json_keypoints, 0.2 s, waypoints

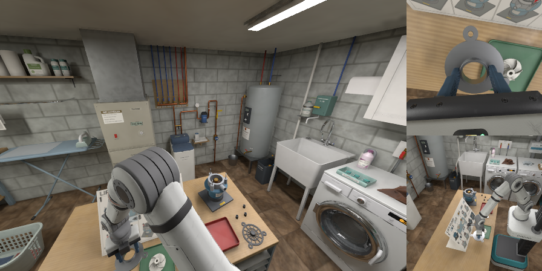R 426 313 98, 0 0 -100, 24 -97 0, 52. Base. Camera 12 121 780, 87 -29 -39, -32 -95 0
{"arm": {"points": [425.4, 313.0, 218.1, 417.3, 347.8, 98.1, 434.5, 278.4, 98.2]}, "base": [0.0, 0.0, 0.000]}

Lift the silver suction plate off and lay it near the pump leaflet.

{"arm": {"points": [412.9, 368.2, 198.6, 406.1, 398.9, 78.8, 421.0, 339.0, 78.5]}, "base": [0.0, 0.1, -0.001]}
